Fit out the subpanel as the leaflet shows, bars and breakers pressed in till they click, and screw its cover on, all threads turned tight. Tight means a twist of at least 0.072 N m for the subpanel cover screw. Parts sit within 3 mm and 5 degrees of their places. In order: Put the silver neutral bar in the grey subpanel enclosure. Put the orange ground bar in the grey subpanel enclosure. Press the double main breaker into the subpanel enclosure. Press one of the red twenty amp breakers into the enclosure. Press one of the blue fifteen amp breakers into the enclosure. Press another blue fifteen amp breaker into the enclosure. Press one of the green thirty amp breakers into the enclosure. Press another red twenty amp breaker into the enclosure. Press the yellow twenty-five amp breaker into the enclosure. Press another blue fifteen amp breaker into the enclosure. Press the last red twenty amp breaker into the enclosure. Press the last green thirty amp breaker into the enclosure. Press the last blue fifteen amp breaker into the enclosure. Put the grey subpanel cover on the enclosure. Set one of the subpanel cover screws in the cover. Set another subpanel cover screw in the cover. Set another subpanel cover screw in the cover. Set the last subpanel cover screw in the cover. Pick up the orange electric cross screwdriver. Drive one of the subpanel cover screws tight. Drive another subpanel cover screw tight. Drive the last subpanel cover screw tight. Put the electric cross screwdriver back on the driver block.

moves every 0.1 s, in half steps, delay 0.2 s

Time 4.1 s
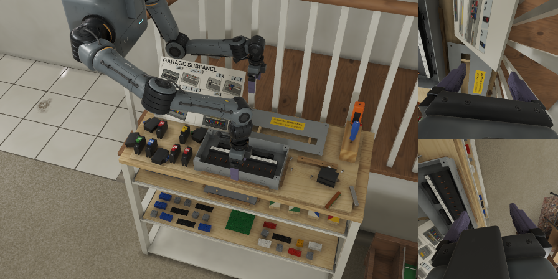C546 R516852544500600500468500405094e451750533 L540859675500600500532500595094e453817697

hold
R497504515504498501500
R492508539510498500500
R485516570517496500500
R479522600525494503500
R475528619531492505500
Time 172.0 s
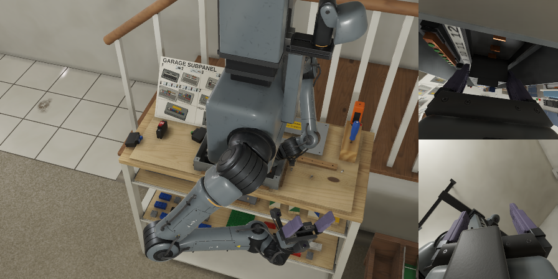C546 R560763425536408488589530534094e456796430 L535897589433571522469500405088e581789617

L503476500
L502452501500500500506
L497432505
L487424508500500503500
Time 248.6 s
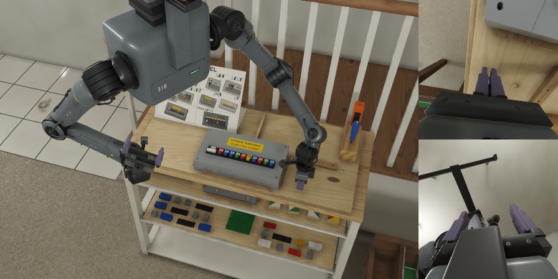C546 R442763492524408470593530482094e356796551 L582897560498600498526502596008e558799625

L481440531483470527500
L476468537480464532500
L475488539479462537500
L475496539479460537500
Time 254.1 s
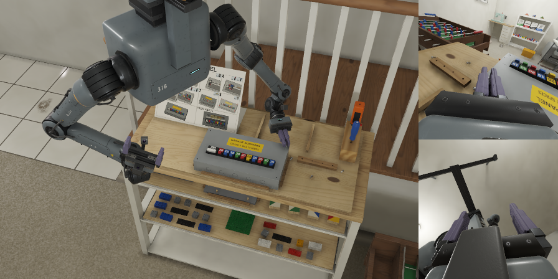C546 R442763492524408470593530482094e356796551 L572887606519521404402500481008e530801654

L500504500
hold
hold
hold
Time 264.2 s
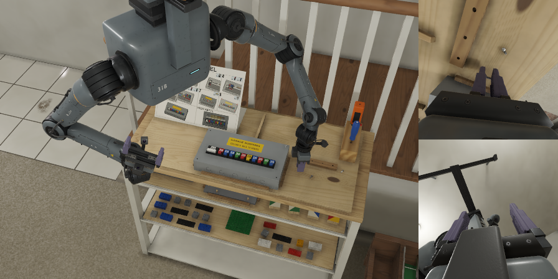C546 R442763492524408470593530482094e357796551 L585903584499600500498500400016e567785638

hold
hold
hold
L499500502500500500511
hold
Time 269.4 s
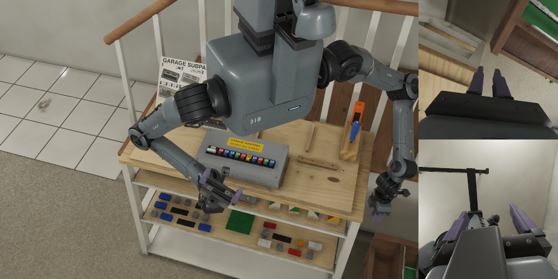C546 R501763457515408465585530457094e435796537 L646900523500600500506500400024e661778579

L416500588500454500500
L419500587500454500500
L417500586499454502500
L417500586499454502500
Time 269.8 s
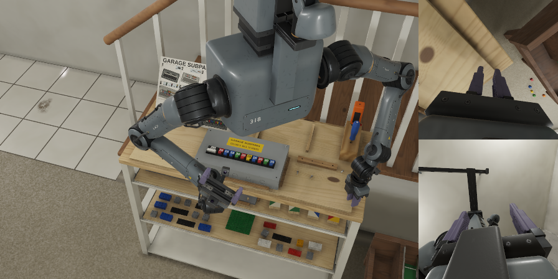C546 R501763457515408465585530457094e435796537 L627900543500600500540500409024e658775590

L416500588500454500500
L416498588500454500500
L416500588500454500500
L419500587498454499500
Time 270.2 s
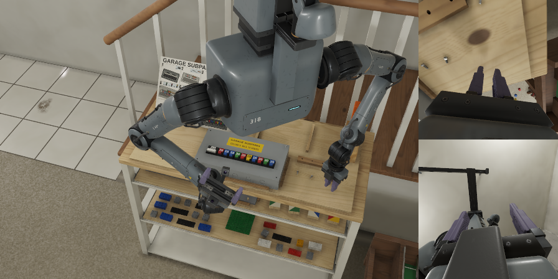C546 R501763457515408465585530457094e435796537 L611900560500600500567500426024e653774598

L423500582498456499500
L430498575500460500500
L447500555500470500500
L466500535501482498500
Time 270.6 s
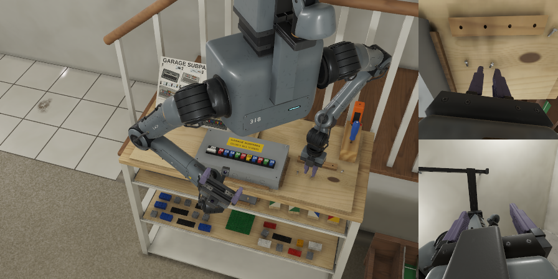C546 R501763457515408465585530457094e435796537 L593900579500600500588500453024e642775608

L484500516501492498500
L495500504500498500500
hold
hold
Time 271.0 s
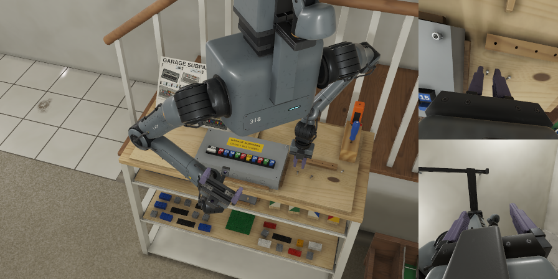C546 R501763457515408465585530457094e435796537 L584900587500600500595500468024e634776613

hold
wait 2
L500514500500498500500
L500530500500496500500
L500534500500496500500
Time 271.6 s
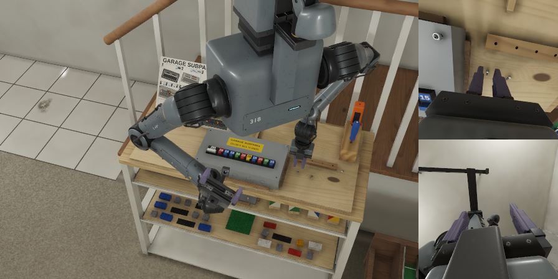C546 R501763457515408465585530457094e435796537 L584901587500600500595500469024e634777613

L500530500500496500500
L500520500
L500510500
hold
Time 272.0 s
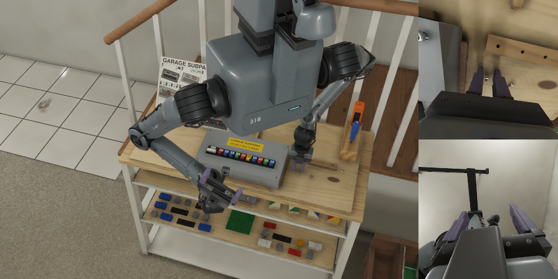C546 R501763457515408465585530457094e435796537 L584907587500600500596500471024e630780612

hold
hold
L500500500500500500492
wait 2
L500500500500500500492
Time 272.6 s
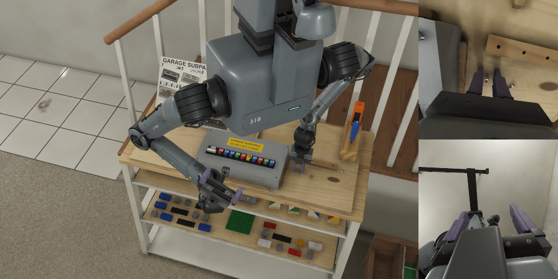C546 R501763457515408465585530457094e435796537 L585908587500600500596500471024e630780612

hold
L500500500500500500496
hold
hold
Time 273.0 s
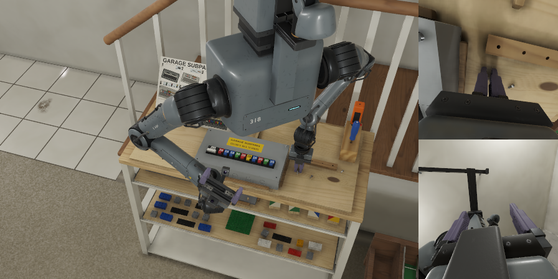C546 R501763457515408465585530457094e435796537 L585908587500600500596500471008e630780612

hold
L500500500500500500497
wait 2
L498476499499498502500
L496448499501494506500
L491422499502484514500
L483410493501474523500e576440485
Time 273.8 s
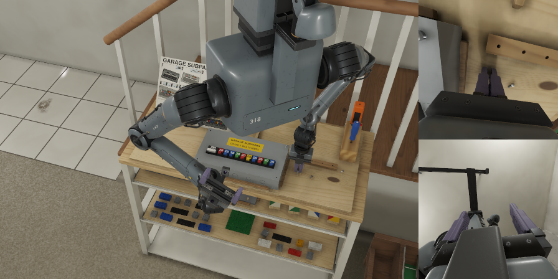C546 R501763457515408465585530457094e435796537 L584906587500600500596500472008e631779612

L478418489503466531500e583446468
L475438487504460537500e569456465
L469464488504458539500e544470475
L470484487504458539500
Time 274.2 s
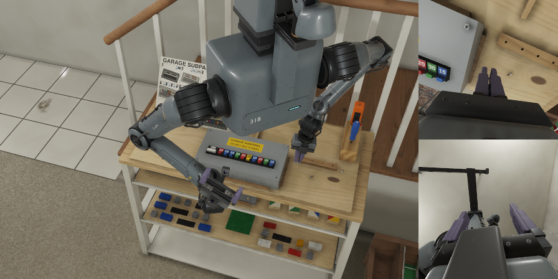C546 R501763457515408465585530457094e435796537 L581888586484599500598516490008e646767610

L472494485504458539500
L474496484507458539500
L474496484510458539500
L476496486512460538500
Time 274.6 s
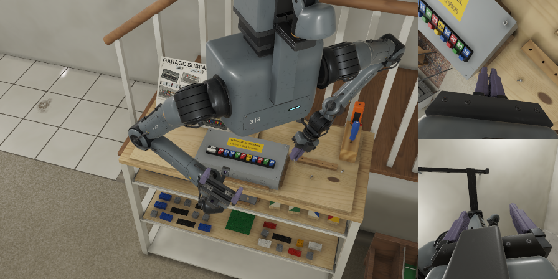C546 R501763457515408465585530457094e435796537 L575883583457590493588543521008e652763606

L476496488521462537500
L478496489529466535500
L480496491535472534500
L481494492537474534500
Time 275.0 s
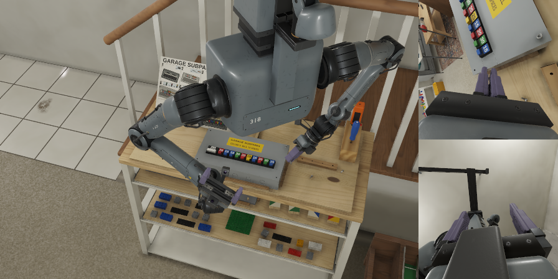C546 R501763457515408465585530457094e435796537 L569882579435574485557561554008e651766605

L481494492537476534500
L481494492539476535500
L482494490540476533500
L482496490540476533500
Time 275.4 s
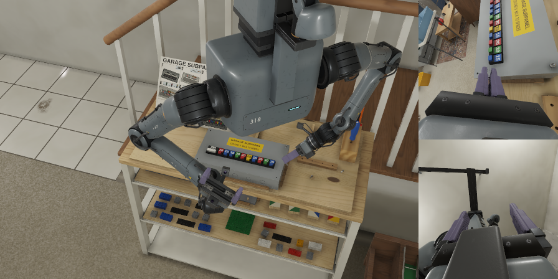C546 R501763457515408465585530457094e435796537 L565881578421561489532555577008e650771604

L482498490539478532500
L482500490539478532500
L484504491537476534500
L485508490536476532500
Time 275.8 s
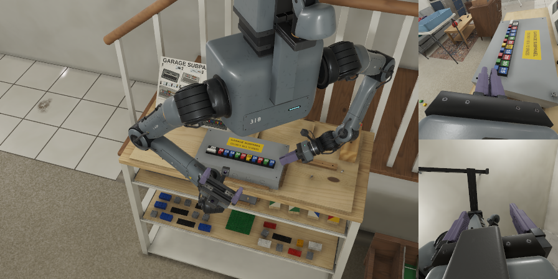C546 R501763457515408465585530457094e435796537 L561880576410542489504534594008e645779602

L488508489530482526500
L491506491522488518500
L497504498511494508500
hold
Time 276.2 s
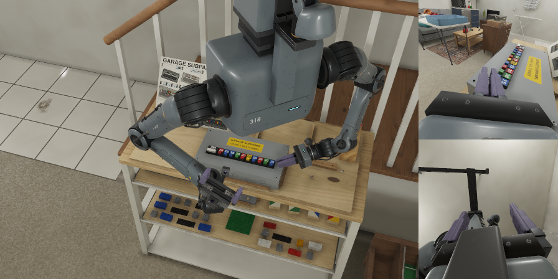C546 R501763457515408465585530457094e435796537 L558881573404523481482504598008e637790597

L500500500500500500500
hold
hold
hold
hold
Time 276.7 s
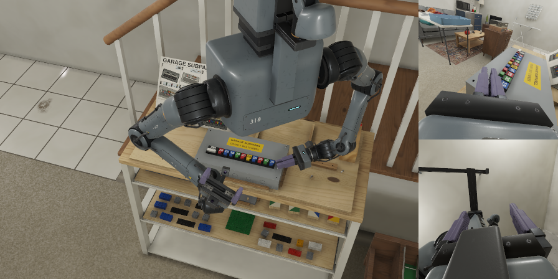C546 R501763457515408465585530457094e435796537 L557881573404521480480500598008e637791597

hold
hold
L500500503
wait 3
L494504477
L491510454
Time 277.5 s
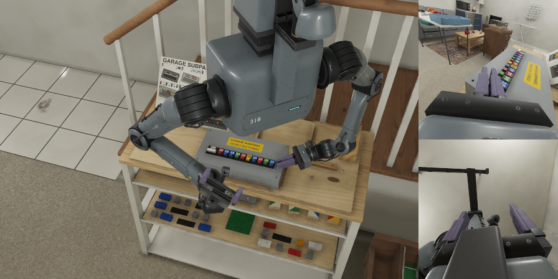C546 R501763457515408465585530457094e435796537 L557881573404521480480500598008e637790597

L491516454
L493518471
L496512488
hold
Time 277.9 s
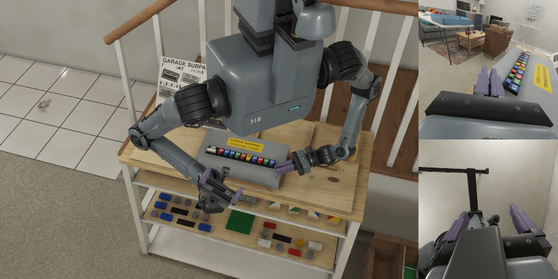C546 R501763457515408465585530457094e435796537 L556884565404521480480500598008e635795594

hold
hold
L500502500
L500504500
L500504500
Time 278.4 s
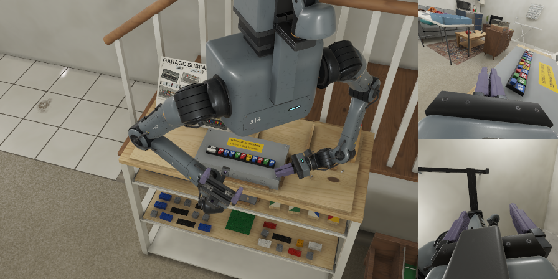C546 R501763457515408465585530457094e435796537 L556885564404521480480500598008e635795593

L500504500
L500506500
L500506500
hold
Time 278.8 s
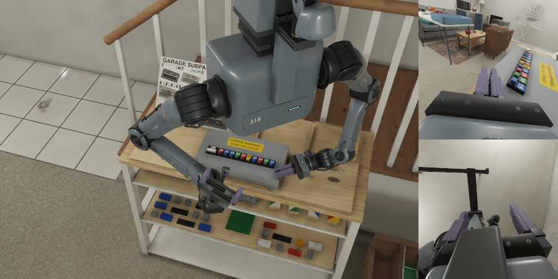C546 R501763457515408465585530457094e435796537 L556886564404521480480500598008e634796592

hold
hold
L500504500
L500508500
L500506500
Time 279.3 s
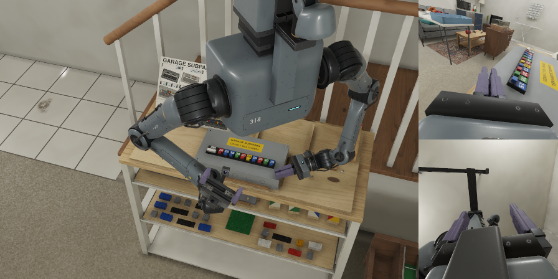C546 R501763457515408465585530457094e435796537 L556887564404521480480500598008e634796592

hold
hold
L502502501500500500512
hold
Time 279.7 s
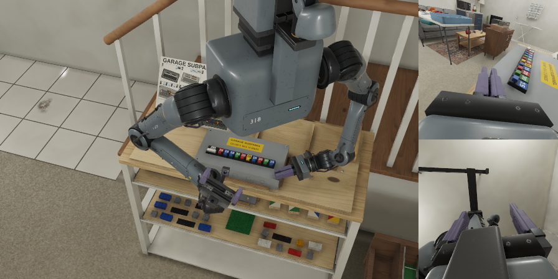C546 R501763457515408465585530457094e435796537 L556888564404521480480500598008e633797591

hold
hold
L500500500
hold
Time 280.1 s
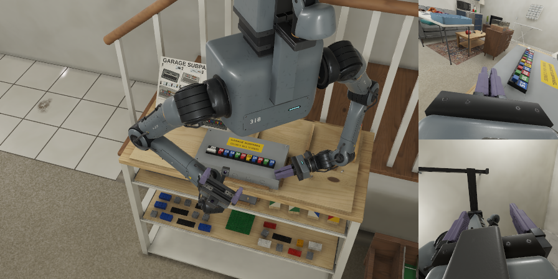C546 R501763457515408465585530457094e435796537 L556888564404521480480500598020e633797591

L500486500498502499500
L502466501497504498500
L508462506489508492504
L516474509474518484500
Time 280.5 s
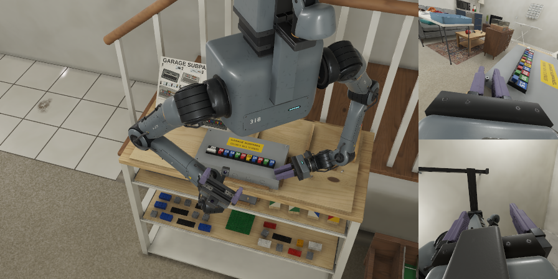C546 R501763457515408465585530457094e435796537 L556885564404521481481501598020e635795593

L522490511464526478500
L524500512461530475500
L524504514458532476500
L527506514457534475500
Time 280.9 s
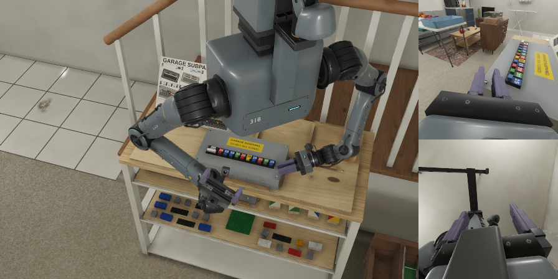C546 R501763457515408465585530457094e435796537 L559881566406532490498523597022e643787596

L528506512458534473500
L529506511458532473500
L529506511458532473500
L528506512458532473500
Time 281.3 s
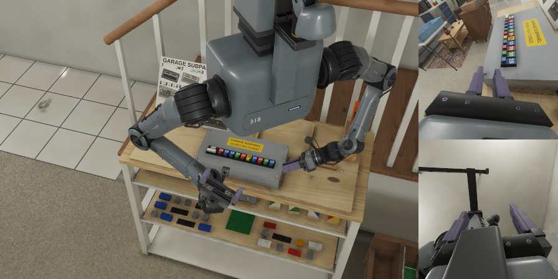C546 R501763457515408465585530457094e435796537 L565882569413549501529550582024e650780596

L528506510460532474500
L529506508460532474500
L529506508460534474500
L532504510462536474500
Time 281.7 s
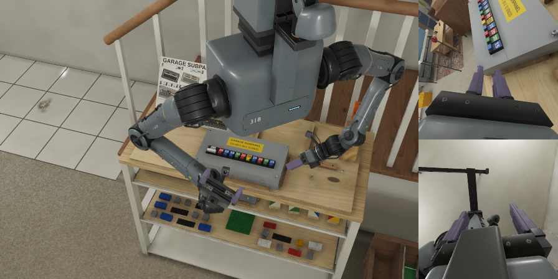C546 R501763457515408465585530457094e435796537 L572884571425567503558563552024e655773597

L534504511465540473500
L536506511471544472500
L537506514477546469500
L537504514482546470500
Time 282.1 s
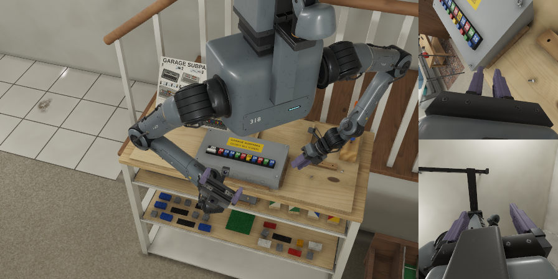C546 R501763457515408465585530457094e435796537 L579885574441581502580558514024e658767597

L538504515485548470500
L540504513485548470500
L541506512485548470500
L541510512483548469500
